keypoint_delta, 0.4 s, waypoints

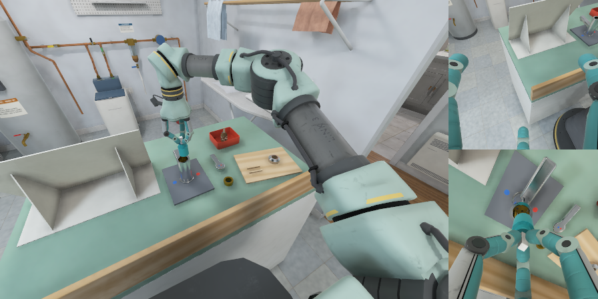R -145 348 491, 0 100 0, 87 0 50, 8, tips 0 -11 146, 11 6 146, -11 6 146. L -532 226 -125, -11 51 86, 85 -40 35, 142, tips 0 82 147, 71 -41 147, -71 -41 147. Base. Head -25 39. Camera 556, 0 63 78, 100 0 0

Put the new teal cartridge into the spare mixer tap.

R492501498506500506493500498t500505498i492496496m509496496 L501499500501501500500500500 B500500500
